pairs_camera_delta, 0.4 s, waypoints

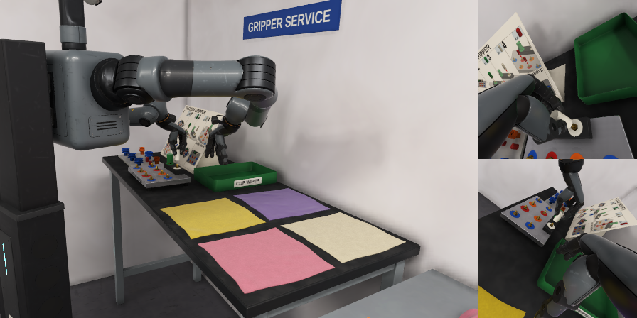R -79 -6 1307, -5 97 24, -53 -23 82, 96, tips 17 -13 122, 29 106 123, 6 107 125, -18 107 121. L -252 -31 1477, -4 97 24, -55 18 -82, 10, tips 17 -34 123, 25 -61 124, 6 -59 124, -14 -43 57. Base. Camera 452, 4 -97 -24

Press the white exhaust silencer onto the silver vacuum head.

R: position x=-1 y=-1 z=+0 thumb thumb_x=+0 thumb_y=+0 thumb_z=+0 ring ring_x=+0 ring_y=+0 ring_z=+0 | L: position x=+0 y=+4 z=+1 rotation rx=-0.1 ry=+0.0 rz=-0.1 grip=-10 thumb thumb_x=+4 thumb_y=-30 thumb_z=-13 index index_x=-1 index_y=+18 index_z=-7 middle middle_x=+0 middle_y=+13 middle_z=-6 ring ring_x=+0 ring_y=+0 ring_z=+0 | base forward=+0 left=+0 turn_left=+0.0
